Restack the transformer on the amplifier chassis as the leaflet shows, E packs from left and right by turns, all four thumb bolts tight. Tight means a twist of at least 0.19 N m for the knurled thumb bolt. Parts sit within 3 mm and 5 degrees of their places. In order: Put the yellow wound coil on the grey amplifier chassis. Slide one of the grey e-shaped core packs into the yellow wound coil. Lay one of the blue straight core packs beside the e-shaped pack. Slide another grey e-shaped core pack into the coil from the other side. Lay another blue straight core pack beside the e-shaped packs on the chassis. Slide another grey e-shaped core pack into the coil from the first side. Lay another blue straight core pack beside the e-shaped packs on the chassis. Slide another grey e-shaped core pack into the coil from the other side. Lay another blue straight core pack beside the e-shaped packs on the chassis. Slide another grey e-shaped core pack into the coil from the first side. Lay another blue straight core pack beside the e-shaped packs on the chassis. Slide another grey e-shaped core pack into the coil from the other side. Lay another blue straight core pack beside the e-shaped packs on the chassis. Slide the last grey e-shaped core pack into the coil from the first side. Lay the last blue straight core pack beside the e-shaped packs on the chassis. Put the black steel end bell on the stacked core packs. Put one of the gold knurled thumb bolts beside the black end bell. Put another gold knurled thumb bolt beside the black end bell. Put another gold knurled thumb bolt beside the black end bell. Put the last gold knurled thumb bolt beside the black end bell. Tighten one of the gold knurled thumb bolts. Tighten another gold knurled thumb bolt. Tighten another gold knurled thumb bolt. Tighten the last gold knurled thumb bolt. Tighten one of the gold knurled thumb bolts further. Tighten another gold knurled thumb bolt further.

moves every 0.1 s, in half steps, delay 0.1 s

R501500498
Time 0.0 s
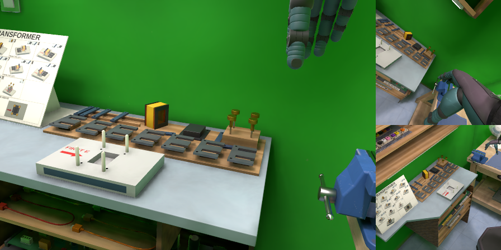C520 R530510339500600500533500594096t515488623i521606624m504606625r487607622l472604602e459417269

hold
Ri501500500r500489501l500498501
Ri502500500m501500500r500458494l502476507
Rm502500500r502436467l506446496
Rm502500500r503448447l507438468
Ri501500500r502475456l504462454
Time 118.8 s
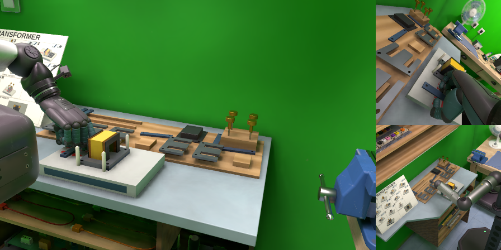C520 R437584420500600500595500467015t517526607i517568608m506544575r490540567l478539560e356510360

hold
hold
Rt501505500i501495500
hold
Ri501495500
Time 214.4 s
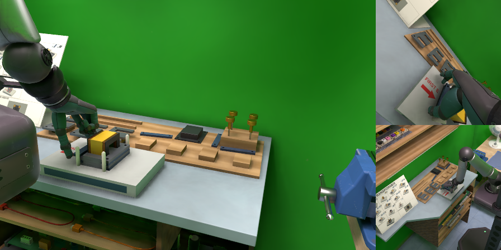C520 R440578414516599496519501598081t515512625i522617619m504599626r490540566l479539559e407442376

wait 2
R506498496
R510498495500498500500
R515498494
R515498494
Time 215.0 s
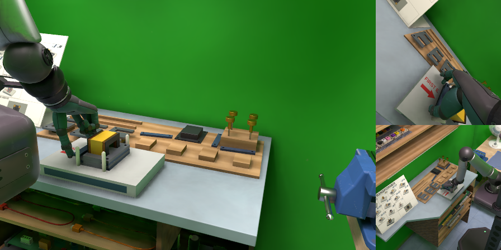C520 R441578413516599496518501598078t515514624i522617619m504597625r490540566l479539559e408442376

R512498496
R510498495
R508498496503500499500
hold
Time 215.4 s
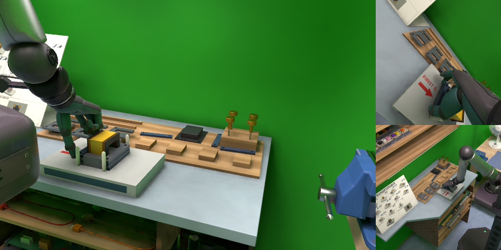C520 R443578413516599496518501598078t516514624i522617619m504597625r490540566l479539559e410442376

Rt498499500
Rt497499500
hold
R501496498t499483500i501480506m502499500
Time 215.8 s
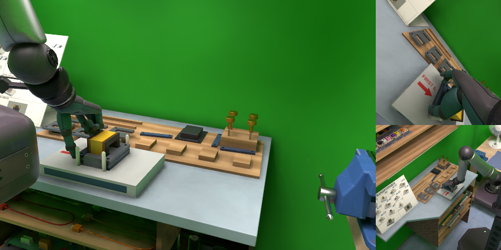C520 R443578413516599497518500598079t516513625i522617619m504597625r490540566l479539559e410442377

R492482499t500474498i501489505m502509500
R485466506t501472496
R490446524500502500500t501484496i501502500
R503436547500504500500t500496499
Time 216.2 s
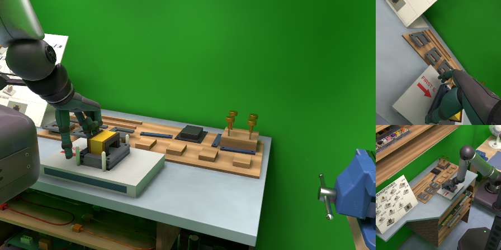C520 R442575413516599497518500598096t515490623i523605624m506604625r490540566l479539559e409440374

R520450585500508500500t499502501
R529474613498510499500
R533496634498510499500t500503501
R533508634498510499500
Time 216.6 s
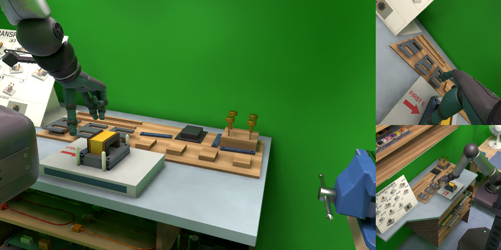C520 R444567426516599496522501598096t515486622i524606624m506606625r490540566l479539559e410436370

R528530611500510500500
R522550579
R513556544502504501500
R506548519
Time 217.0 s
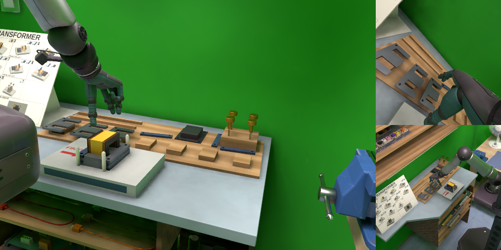C520 R449571447516598493527502596096t515488623i524606624m506606625r490540566l479539559e411446381

R503528503
hold
hold
hold
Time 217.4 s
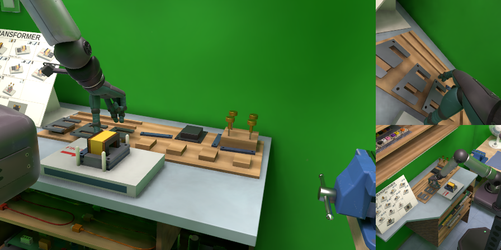C520 R450578450516598494528502596096t515488623i524606624m506606625r490540566l479539559e411452385

Rt500508501i498509496m498507499
hold
hold
hold
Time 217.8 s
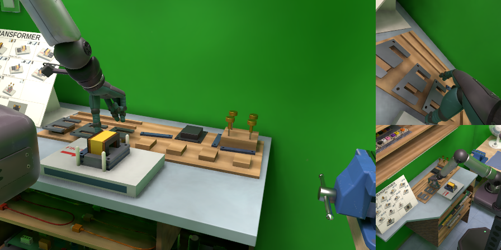C520 R450578450516599494528502596096t515495624i522613621m505612624r490540566l479539559e411452386

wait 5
R503514499
R503528499500502500500
R503536497
R501532496
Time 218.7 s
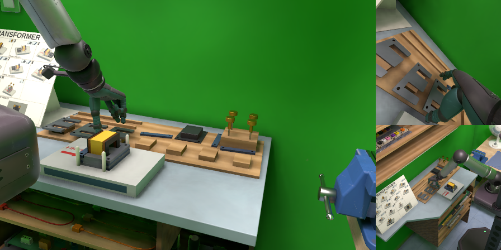C520 R450580450516598494528502596096t515496624i522614621m504613624r490540566l479539559e411454387

R501520496
hold
hold
hold
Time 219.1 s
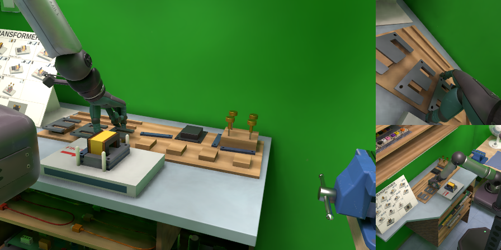C520 R450585450516598493529502596096t515496624i522614621m504613624r490540566l479539559e411457389

Rt500514500i499492503m500491501
Ri500493503m500486503
Rt500513500i500496502m500487502
Rt499517500i501498501m499487501
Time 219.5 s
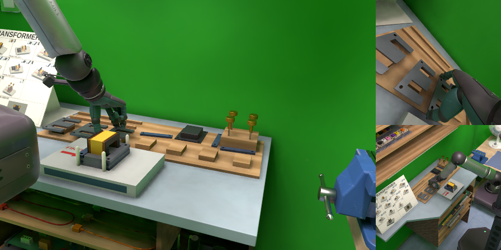C520 R450584450516598494529501596093t515501624i521610622m504607625r490540566l479539559e411457389

Rt498521500m499486501
Rt497521501
Rt496519501
Rt497517501
Rt499519501
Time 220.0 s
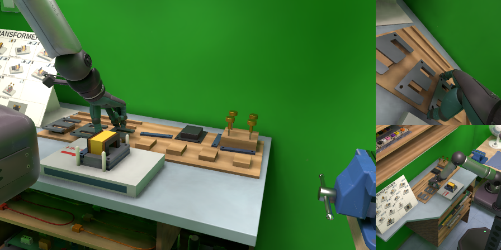C520 R450585450516598494529502596093t513502625i522611622m503608625r490540566l479539559e410457389

hold
hold
R501480498
R499460497
R498428493
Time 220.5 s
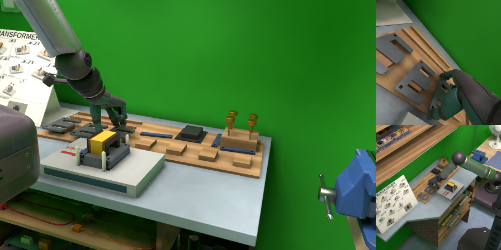C520 R450583450516598493529502596093t512502625i522611622m503608625r490540566l479539559e411457389

R493408483
R474420447501502498500
R451450408
R433480378500504500500
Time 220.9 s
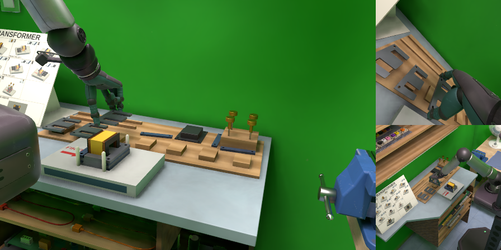C520 R447570445516598494529501596093t512502625i522611622m503608625r490540566l479539559e409446380

R431494371
R441504381
R450512399498502499500
R468522432
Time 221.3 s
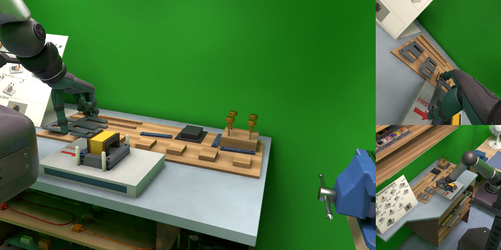C520 R435569423516599494531501595093t513502625i522611622m503608625r490540566l479539559e395441367

R482530465
R494524485
hold
hold
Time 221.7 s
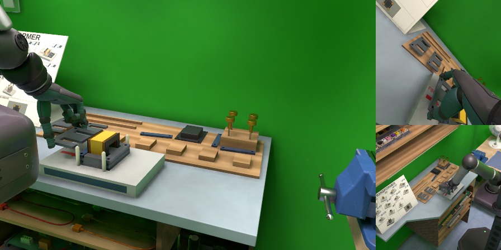C520 R431574417516598493531502595093t513502625i522611622m503608625r490540566l479539559e389443365

hold
hold
R503502497501500498500
R504506495499500496500
R506508494
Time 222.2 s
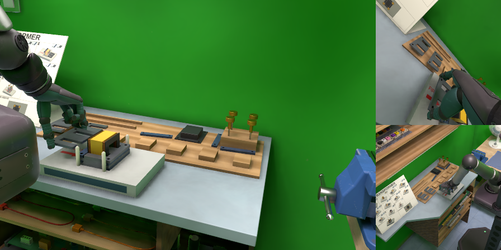C520 R431574417516598493531502595093t513502625i522611622m503608625r490540566l479539559e389443366

R506506494499500496500
R510504495
R513502494
R515500494
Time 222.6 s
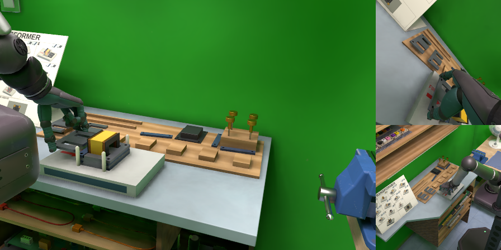C520 R432575416519598492531501595093t513502625i522611622m503608625r490540566l479539559e387446366

R515500494
R513500494
R511502493
R511502493
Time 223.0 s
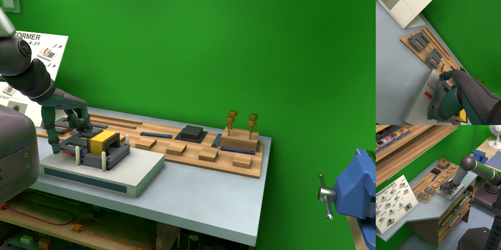C520 R435576416519598492531501595093t513502625i522611622m503608625r490540566l479539559e389446368

R513502494
R513502494
R515502494
R513500494
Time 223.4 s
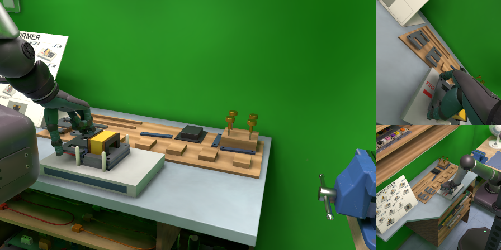C520 R437577415519598492531501595093t513502625i522611622m503608625r490540566l479539559e391446370

R513498494
R513498494
R515498494498502499500
R515498492
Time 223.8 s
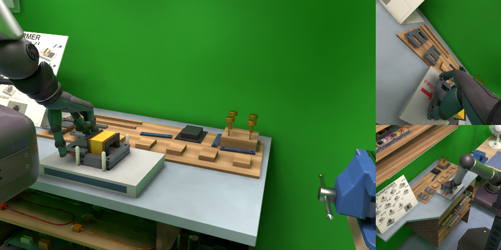C520 R439577414519598492531501595093t513502625i522611622m503608625r490540566l479539559e392446371

R513498492499500497500
R513498492
R511500493
hold
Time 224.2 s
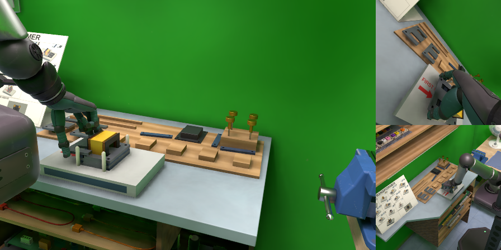C520 R441577414520598492531502595093t513502625i522611622m503608625r490540566l479539559e393445372

R505498497
R503498497
hold
hold
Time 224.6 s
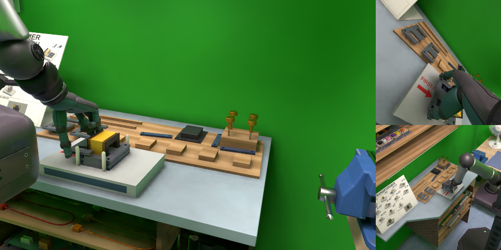C520 R442577413520598492531502595093t513502625i522611622m503608625r490540566l479539559e394445372

Rt503494499i501507496m500509498
Rt505492500i501506497m500512497
Rt507495500i502505497m500513496
R501500498t503496500i501505497m500508498
Rt499498499i500505497m500500501
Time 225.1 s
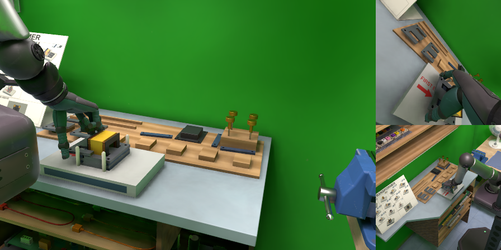C520 R442577413520598491532502595096t517495625i523615620m503619622r490540566l479539559e394445372

R501500498t496498499m500496502
hold
Rt498499500
Rt499498500
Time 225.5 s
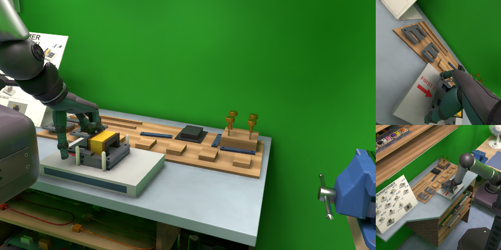C520 R442577413520598491532502595096t515494624i523616620m503618623r490540566l479539559e394445372

Rt500497499i500505497m501499500
Rt500497499
hold
hold
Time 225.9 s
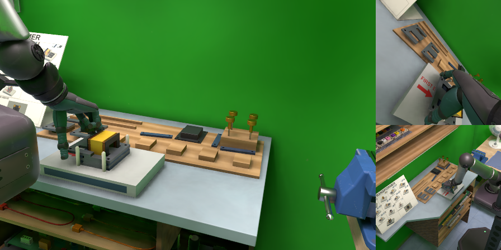C520 R442577413520598491532502595096t515491624i523617619m504617623r490540566l479539559e394446372

R482498504t500499500
R465498509500498500500
R461496508503484505500
R472492501504472508500
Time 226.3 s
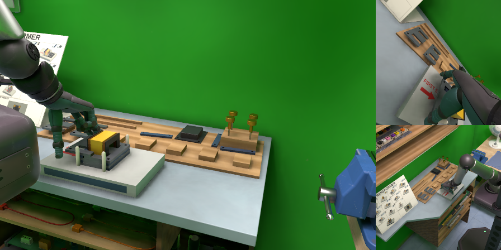C520 R438577415520598491531502595096t515489623i523617619m504616623r490540566l479539559e391446371

R490492499503474509500
R496494499
R499498497501496503500
hold
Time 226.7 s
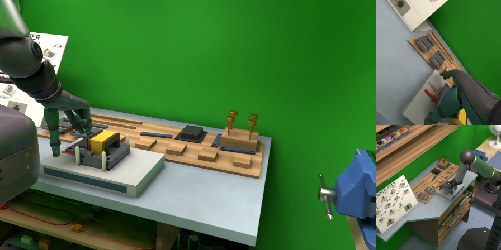C520 R436576415517598495518502598096t515489623i523617619m504616623r490540566l479539559e400442372

hold
Rt500506501m500490502
R503498499t499512501m500486503
R501498498t499513501m500487502
